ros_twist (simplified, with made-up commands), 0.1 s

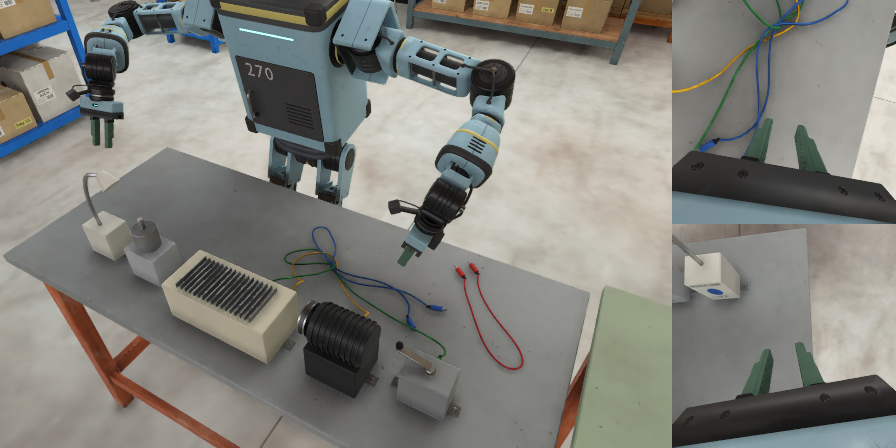R 412 -400 177, 41 7 -91, 17 -99 0, 32. L 331 521 86, 0 -33 -94, -100 -2 1, 32. Base. Camera 1131 793 911, -65 -38 -66, -49 87 -1

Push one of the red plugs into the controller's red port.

right_twist: {linear: {x: 0.000, y: 0.000, z: 0.000}, angular: {x: 0.00, y: 0.00, z: 0.00}}
right_gripper: {position: 0.032}
left_twist: {linear: {x: -0.081, y: 0.134, z: -0.009}, angular: {x: 0.00, y: 0.00, z: -0.78}}
left_gripper: {position: 0.032}
cmd_vel: {linear: {x: 0.000, y: 0.000}, angular: {z: 0.00}}
